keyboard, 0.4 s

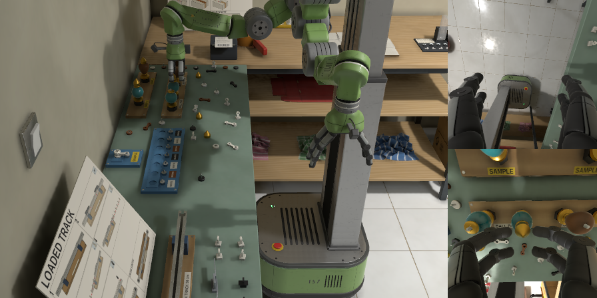R -180 919 1856, 0 100 1, -1 -1 100, 30, tips 19 -23 130, 18 23 131, -18 22 131, -18 -22 130. L 295 807 1162, 0 100 0, -100 0 -7, 126, tips 18 74 147, 18 -74 147, -18 -74 147, -18 74 147. Base. Camera 1016, 0 56 83, 100 1 0

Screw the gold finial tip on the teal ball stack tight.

R> x13 thumb 0 7 0 index 0 -9 0 middle 0 -8 0 ring 0 8 0
